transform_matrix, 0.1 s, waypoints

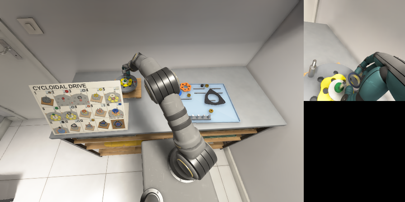R 594 265 125, -8 27 -96, 91 40 4, 17, tips 14 19 91, 14 59 92, 5 37 57. Base. Head -6 57. Camera 10 152 691, 55 -6 -83, -10 -99 0
matrix: -0.399 0.914 -0.077 0.594 0.874 0.404 0.271 0.265 0.278 0.041 -0.960 0.125; gripper: 0.017; thumb: 0.014 0.019 0.091; index: 0.014 0.059 0.092; middle: 0.005 0.037 0.057
base: 0.000 0.000 0.000
head: -0.103 0.987

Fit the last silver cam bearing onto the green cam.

matrix: -0.387 0.921 -0.041 0.587 0.888 0.384 0.253 0.274 0.249 0.061 -0.967 0.123; gripper: 0.014; thumb: 0.014 0.020 0.090; index: 0.014 0.056 0.091
head: -0.107 0.987
